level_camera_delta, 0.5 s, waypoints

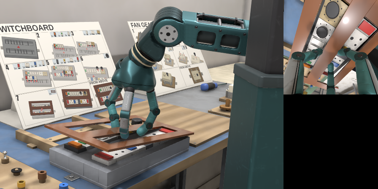R -19 279 825, -9 99 -8, 77 2 -63, 46, tips 0 -34 152, 26 15 151, -26 15 151. Base. Camera 340, 1 23 97, 100 -4 0

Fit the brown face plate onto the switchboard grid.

R500506500500500500485t500513496i497491498m503491498 B500500500
